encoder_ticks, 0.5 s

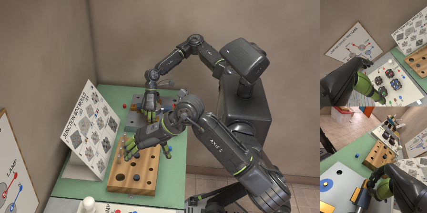R joints 100 61 -117 107 -57 48 118, 406 -199 93, 0 0 -100, 0 100 0, 20, tips 14 29 124, 25 64 126, 6 64 125, -10 43 56, -22 42 51. L joints 13 114 30 103 112 -89 24, 352 390 471, 0 0 -100, -100 0 0, 96, tips 15 12 123, 21 -106 124, 4 -106 125, -13 -107 122, -28 -104 102. Torso joints 422. Base. Camera 278 1019 1173, 6 -77 -63, -99 -10 3
3190,2739,719,3269,1405,2600,3389,20,14,29,124,25,64,126,6,64,125,-10,43,56,-22,42,51,2191,3348,2393,3214,3325,1038,2317,96,15,12,123,21,-106,124,4,-106,125,-13,-107,122,-28,-104,102,422,0,0,2048

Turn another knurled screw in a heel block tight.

3178,2728,735,3248,1430,2637,3330,36,14,21,124,24,73,125,6,72,125,-10,43,58,-21,41,53,2189,3348,2393,3214,3325,1039,2317,96,15,12,123,21,-106,124,4,-106,125,-13,-107,122,-28,-104,102,422,0,0,2048
